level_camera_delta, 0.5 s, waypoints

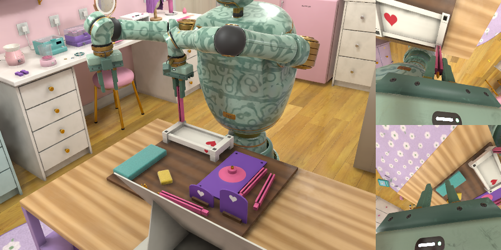R -295 475 1130, 0 100 0, 93 0 37, 33. L -59 561 1239, 1 100 -1, -79 1 61, 15. Base. Camera 1501, -2 49 87, 100 5 0

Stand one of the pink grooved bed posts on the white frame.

R500500500 L500489500499500499525 B500500500
